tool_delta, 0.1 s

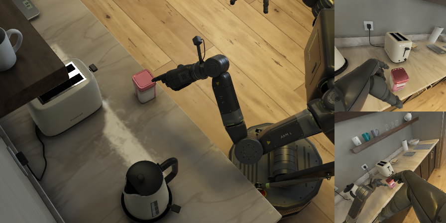R 286 1030 1040, -33 54 -78, -92 1 39, 96, tips 15 -12 123, 21 106 124, 4 106 125, -13 107 122, -28 104 102. L 9 1254 914, -36 74 57, 85 0 53, 68, tips 15 10 124, 15 -103 124, 6 -43 74, -10 -40 66, -21 -40 59. Camera 1447, 1 86 51, 100 -1 0

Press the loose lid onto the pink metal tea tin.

done
